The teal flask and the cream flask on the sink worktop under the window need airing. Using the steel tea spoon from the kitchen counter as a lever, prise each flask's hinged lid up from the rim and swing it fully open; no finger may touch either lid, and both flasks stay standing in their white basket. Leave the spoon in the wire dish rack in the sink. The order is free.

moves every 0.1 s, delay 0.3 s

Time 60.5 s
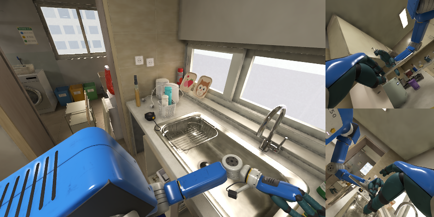C530 R601598269448557563464418545096t515487623i521604625m504606625e611579152 L598607286556543429469590530000t515461623i522448625m503447625e492628306 E551530

B517576505
B515577506
B514577505
B514575505
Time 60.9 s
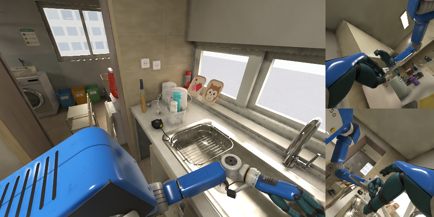C530 R600599271448557564464418544096t515487623i521604625m504606625e610579154 L597607287556543429469590530000t515461623i522447625m503447625e490628308 E551530

B514572505
B513571506
B513570505
B514569504
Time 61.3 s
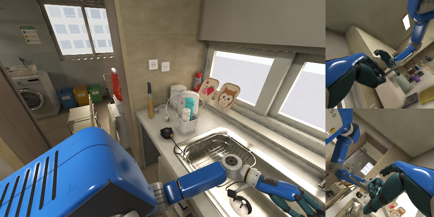C530 R601598269448558563464418545096t515487623i521604625m504606625e611579150 L598607285556542429469590529000t515461623i522447625m503447625e492628304 E551530

B514569504
B514570505
B513567504
B513565504
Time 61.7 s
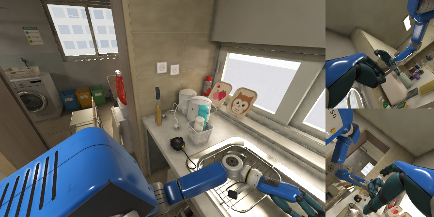C530 R601598269448557563464418544096t515487623i521604625m504606625e611579151 L598607285556543429469590530000t515461623i522447625m503447625e492628306 E551530

B513563504
B513561504
B512557504
B511556504
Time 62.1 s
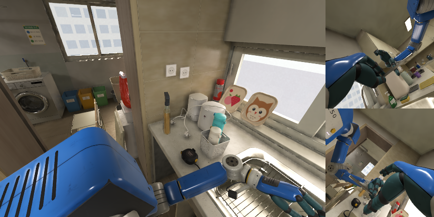C530 R601598269448558563464418545096t515487623i521604625m504606625e611579150 L598607285556543429469590529000t515461623i522447625m503447625e491628305 E551530

B511554503
B511550503
B510547503
B509545503
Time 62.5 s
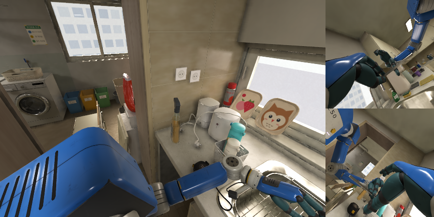C530 R601598269448558563464418545096t515487623i521604625m504606625e610579154 L599607285556542429469590529000t515461623i522447625m503447625e490628308 E551530

B508543503
B508539503
B507536502
B507532502
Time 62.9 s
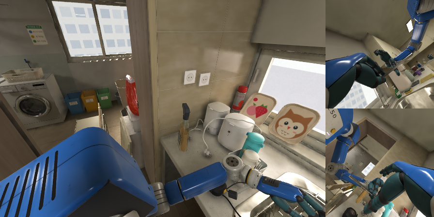C530 R601598269448558563464418545096t515487623i521604625m504606625e610579154 L599607285556542429469590529000t515461623i522447625m503447625e490628308 E551530

B506530502
B505526502
B504523501
B504519501
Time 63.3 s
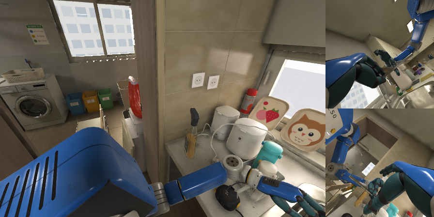C531 R601598269448558563463418545096t515487623i521604625m504606625e610579153 L599607285556542429469590529000t515461623i522447625m503447625e491628307 E551530

B504516501
B503512501
B502508501
B501505500
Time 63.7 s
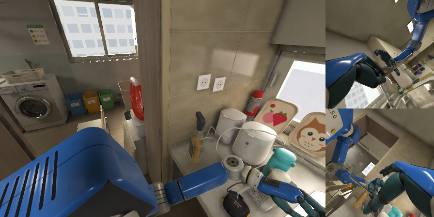C531 R601598268448558563464418545096t515487623i521604625m504606625e610579153 L599607284556542429469590529000t515461623i522447625m503447625e491628307 E551530

hold
hold
hold
hold
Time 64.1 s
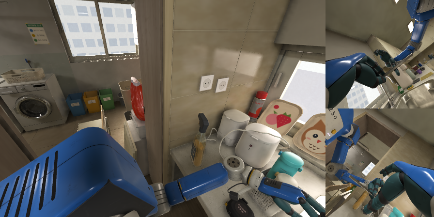C531 R602598267448558563463418545096t515487623i521604625m504606625e610578150 L599607283556542429469590529000t515461623i522447625m503447625e491628305 E551530

hold
hold
hold
hold
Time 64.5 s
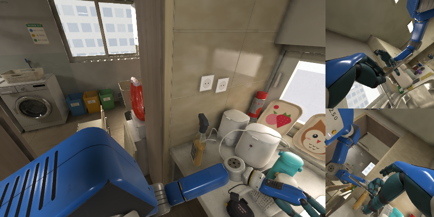C531 R602598266448558563463418545096t515487623i521604625m504606625e610579150 L600607282556542429469590529000t515461623i522447625m503447625e492628305 E551530

Lt500481492i498513494
hold
hold
hold
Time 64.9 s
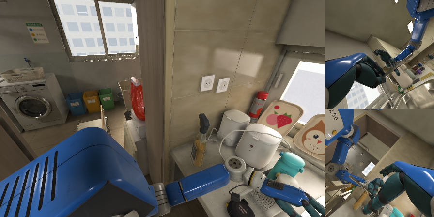C531 R603598266448558563463418545096t515487623i521604625m504606625e611579149 L600607282556542429469590529000t515461623i522447625m503447625e493628304 E551530

hold
hold
E498501
E483505
E454514
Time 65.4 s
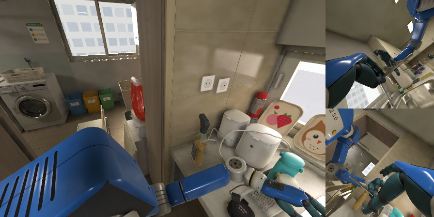C531 R603598266448558563464418545096t515487623i521604625m504606625e612579149 L601607282556542429469590529000t515461623i520448625m503447625e494628304 E551530

E419523
E390532
E372537
E370538
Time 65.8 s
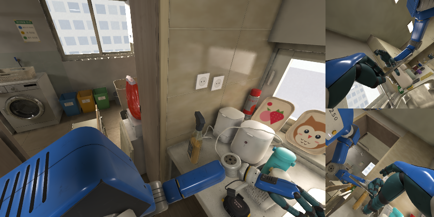C531 R602598269446558561462418543096t515487623i521604625m504606625e614579154 L599607285558542431468590528000t515461623i520448625m503447625e492627304 E549531

E383534
E410526
E446515
hold
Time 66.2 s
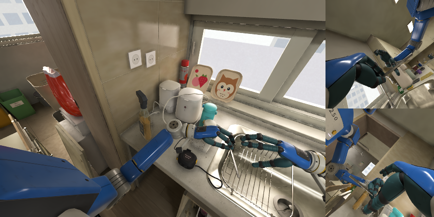C540 R568595317422558526445418518096t515487623i521604625m504606625e637576223 L557604329585542470458590508000t515461623i520448625m503447625e455624291 E518540

hold
hold
hold
hold
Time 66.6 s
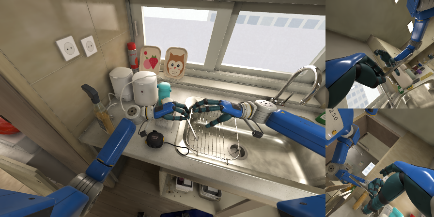C545 R538593334418558501442418501096t515487623i521604625m504606625e632574266 L524602343590542497457590495000t515461623i520448625m503447625e438623275 E501545

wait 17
Lt499482493
hold
hold
hold
hold
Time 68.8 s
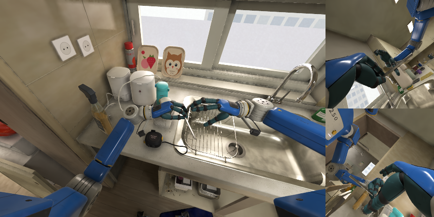C545 R537593335418558500442418500096t515487623i521604625m504606625e632574268 L523602343591542498457590494000t514461624i520448625m503447625e438623275 E500545

Lt501481492
hold
hold
hold
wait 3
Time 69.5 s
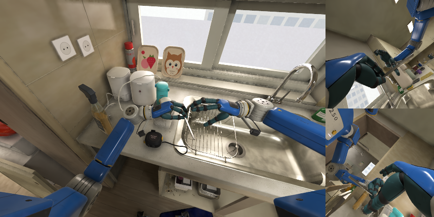C545 R537593335418558500442418500096t515487623i521604625m504606625e632574268 L523602343591542498457590494000t514461624i520448625m503447625e438623275 E500545

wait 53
Lt501480492i500511495m501508496
hold
hold
hold
hold
hold
hold
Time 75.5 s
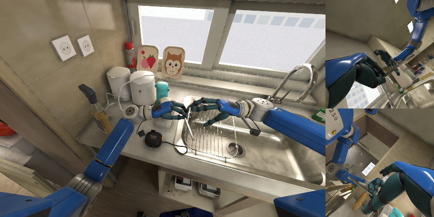C545 R537593335418558500442418500096t515487623i521604625m504606625e632574268 L523602343591542498457590494000t514461624i521448625m503447625e438623275 E500545

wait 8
Lt502480491i499510495
hold
hold
hold
hold
hold
hold
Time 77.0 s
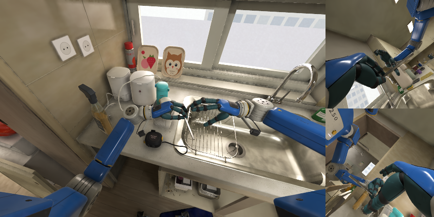C545 R537593335418558500442418500096t515487623i521604625m504606625e632574268 L523602343591542498457590494000t515461623i522448625m503447625e438623275 E500545

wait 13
Lt502481492m501509495
hold
hold
hold
hold
hold
hold
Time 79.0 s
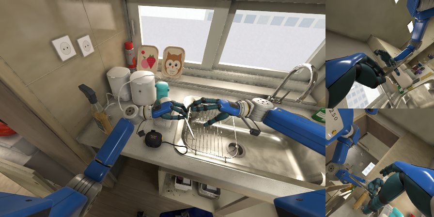C545 R537593335418558500442418500096t515487623i521604625m504606625e632574268 L523602343591542498457590494000t515461623i522448625m503447624e438623275 E500545

hold
hold
hold
hold
hold
hold
hold
hold
hold
hold
hold
hold
hold
hold
hold
hold
hold
hold
hold
hold
hold
hold
hold
hold
hold
hold
hold
hold
hold
hold
hold
hold
Lt501481492i498512495m502510495
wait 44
Li499511495
hold
hold
hold
hold
hold
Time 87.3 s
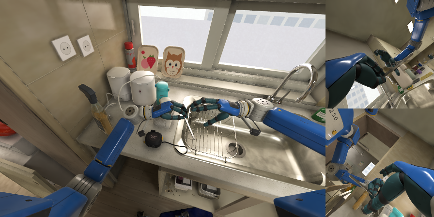C545 R537593335418558500442418500096t515487623i521604625m504606625e632574268 L523602343591542498457590494000t515461623i521448625m505447625e438623275 E500545

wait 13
Rt500511502i500495501m500494500 L495499503499497502500
Ri500495501m500489500 L488498508498493503500
L479497514496488505500
Rt500504500i500501499m500495500 L474496518495485506500
Rm500498500 L471496519494483507500
Ri500504498 L471496520494483507500
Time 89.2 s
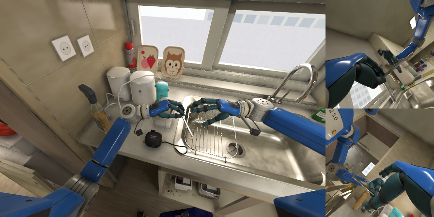C545 R537593335418558500442418500086t515496624i521597627m504598625e632574267 L519602346589545503455589489000t515461623i521448625m505447625e435623274 E500545

Rt500503500i500506498m500498500 L472495520494483507500
Rt500511501i500501500m500496500 L473495520494484507500
Rt500499500i501504498m499500500 L473495521495484508500
Rm500501500 L473495521495483508500
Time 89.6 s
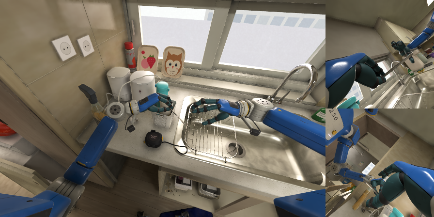C545 R537593335418558500442418500081t515499624i521595627m504595625e632574268 L508600354582554518452583472000t515461623i521448625m505447625e425621272 E500545

Ri500504498 L473495521494483507500
Ri500504498 L473496520494483507500
Ri500504498 L473495520494483507500
Rt500501500i500506498 L474495520494483507500
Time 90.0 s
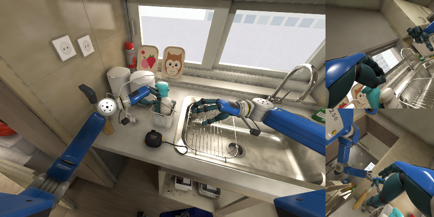C545 R537593335418558500442418500079t515500625i521595627m504594625e632574267 L493598365568565533453574452000t515461623i521448625m505447625e414616273 E500545

Rt500509501i500503499m500497500 L474495521494483507500
Rt501518501i500497501m500494500 L473496522494483508500
Rt501521500i500493501m500493500 L473496522494483508500
Rt500492499i500505498m500503500 L474496521494484507500
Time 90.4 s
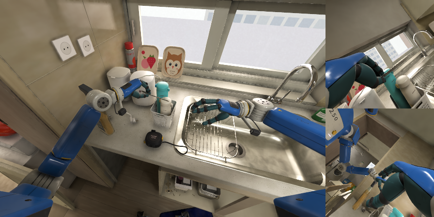C545 R537593335418558500442418500080t515500624i521596627m504595625e633574267 L480596375552575542460564435000t515461623i521448625m505447625e410612275 E500545

Ri500506497 L474496521494484507500
Ri500505498 L473496522495483508500
Ri500499499 L473495522495483508500
L474496521494484507500
